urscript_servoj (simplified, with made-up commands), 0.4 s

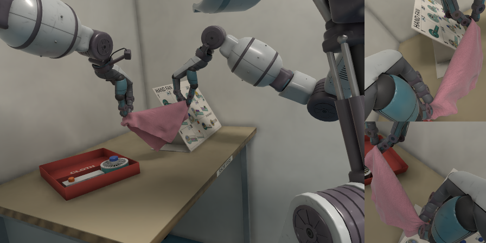R joints 54 12 -46 114 36 -90 10, 581 146 214, 0 0 -100, 61 79 0, 0, tips 22 52 151, 30 70 154, 6 68 153. L joints 74 91 -76 129 62 -41 28, 518 381 210, 1 0 -100, -93 37 -1, 0, tips 22 -50 151, 30 -69 154, 6 -68 153. Torso joints 524. Base. Camera -432 378 358, 96 -20 -21, -22 -97 -8
right: servoj([0.9442, 0.2110, -0.8089, 1.9876, 0.6317, -1.5651, 0.1811])
right: rq_move(255)
right: set_thumb([0.022, 0.052, 0.151])
right: set_index([0.030, 0.070, 0.154])
right: set_middle([0.006, 0.068, 0.153])
left: servoj([1.2878, 1.5837, -1.3204, 2.2548, 1.0761, -0.7142, 0.4820])
left: rq_move(255)
left: set_thumb([0.022, -0.050, 0.151])
left: set_index([0.030, -0.069, 0.154])
left: set_middle([0.006, -0.068, 0.153])
set_torso([0.524])
set_base([0.000, 0.000, 0.0000])

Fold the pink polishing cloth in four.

right: servoj([0.8767, 0.2444, -0.8382, 1.9872, 0.5787, -1.4939, 0.1684])
right: set_thumb([0.022, 0.056, 0.150])
right: set_index([0.030, 0.063, 0.151])
left: servoj([1.2192, 1.5718, -1.3649, 2.2392, 0.9561, -0.6349, 0.5383])
left: set_thumb([0.022, -0.055, 0.150])
left: set_index([0.030, -0.062, 0.152])
set_base([0.000, 0.000, 0.0002])
